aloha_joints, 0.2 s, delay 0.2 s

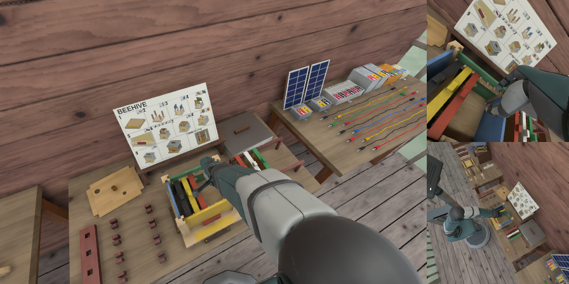R joints -88 31 112 -2 -2, 62 565 212, 2 1 -100, 0 100 1, 25, tips 15 19 124, 15 75 126, 6 43 74. Torso joints 689. Base. Head 70 53. Camera -36 243 873, 21 57 -79, 94 -35 0
[-1.541, 0.548, 1.962, -0.028, -0.035, 0.26, 0.015, 0.019, 0.124, 0.015, 0.075, 0.126, 0.006, 0.043, 0.074, 0.689, 0.000, 0.000, 0.000, 1.217, 0.919]

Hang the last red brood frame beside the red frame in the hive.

[-1.541, 0.549, 1.961, -0.028, -0.035, 0.26, 0.015, 0.018, 0.124, 0.015, 0.074, 0.126, 0.006, 0.043, 0.073, 0.689, 0.111, 0.002, 0.034, 1.216, 0.919]
